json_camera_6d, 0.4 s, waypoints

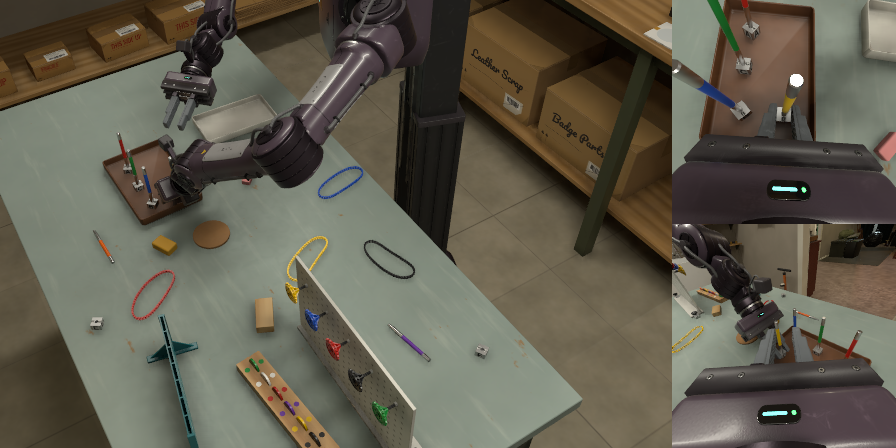R -354 -223 1642, -24 86 -44, -97 -18 19, 23. L -357 -75 1680, -34 13 93, 84 -40 36, 19. Base. Camera 1191, -1 -68 -73
{"right": {"position": [-0.354, -0.223, 1.642], "rotation": [-0.082, -0.475, -0.876, -0.966, -0.178, 0.187], "gripper": 0.023}, "left": {"position": [-0.357, -0.075, 1.680], "rotation": [-0.417, -0.909, -0.028, 0.845, -0.398, 0.357], "gripper": 0.019}, "base": [0.000, 0.000, 0.000]}

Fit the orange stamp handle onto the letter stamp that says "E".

{"right": {"position": [-0.355, -0.222, 1.641], "rotation": [-0.086, -0.461, -0.883, -0.966, -0.179, 0.188], "gripper": 0.023}, "left": {"position": [-0.357, -0.074, 1.681], "rotation": [-0.417, -0.909, -0.027, 0.845, -0.398, 0.358], "gripper": 0.034}, "base": [0.000, 0.000, 0.000]}
